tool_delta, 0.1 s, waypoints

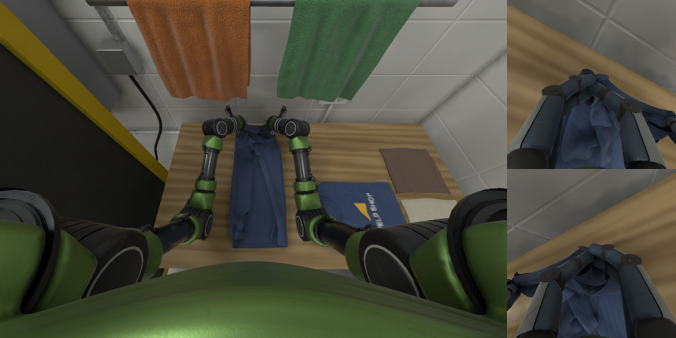R 96 650 583, 0 79 61, 93 22 -29, 0, tips 0 -6 145, 12 5 146, -12 8 146. L -76 649 586, 0 79 61, 93 -22 28, 0, tips 0 5 145, 12 -4 146, -12 -6 145. Base. Head 0 62. Camera 1550, 0 88 47, 100 0 0

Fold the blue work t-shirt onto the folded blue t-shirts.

R499500487500500500500t500518490i500486492m500486493 L498500488500500500500t500468478i500526485m500522487 B501500501 E502500
